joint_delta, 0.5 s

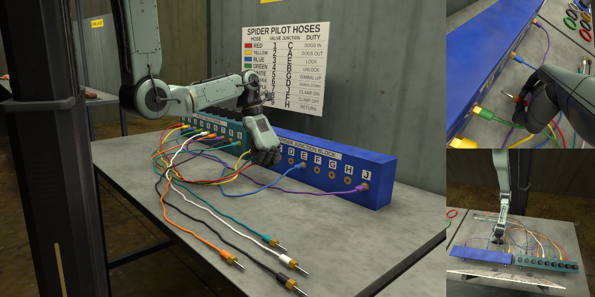R joints -28 -4 102 -18 -96 98, 441 141 54, -3 35 -94, 32 -88 -34, 3, tips 22 40 128, 25 69 131, 8 54 75, -14 51 68. Torso joints 813. Base. Camera 69 -822 415, 24 93 -29, 97 -25 0

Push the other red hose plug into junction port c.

R503537459501509505497t501510496i502491495m500500500r500499500 B500500500
